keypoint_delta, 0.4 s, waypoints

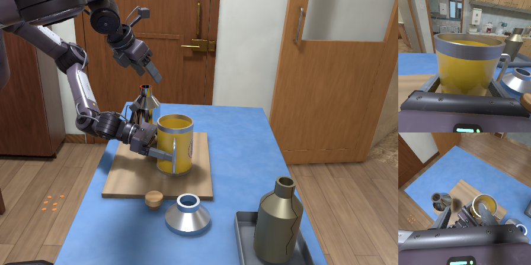R -123 319 960, 43 80 42, 70 0 -72, 66. L -44 530 924, 96 21 -16, -17 0 -99, 102. Base. Camera 613, 2 46 89, 100 -5 0

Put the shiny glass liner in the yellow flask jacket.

R472531602473502503491502523 L500500501501500510498500490 B500500500
